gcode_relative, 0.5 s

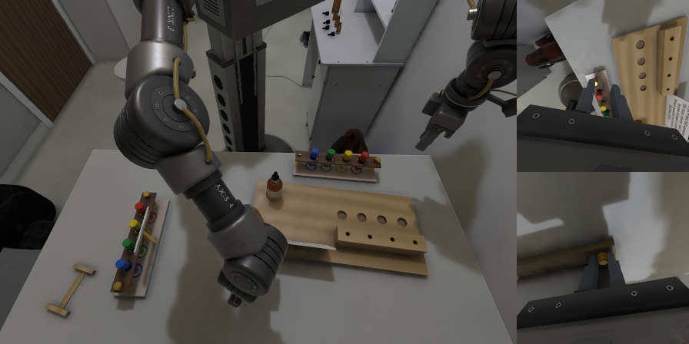R 487 -414 35, -33 38 -87, -75 -66 0, 17. L 601 25 213, 0 0 -100, 23 -97 0, 27. Base. Camera 636 -520 666, -42 34 -84, 65 76 -1

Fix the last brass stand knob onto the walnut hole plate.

T1 G91 G1 X0.0 Y0.0 Z0.0 A0.0 B0.0 C0.0 S0.0
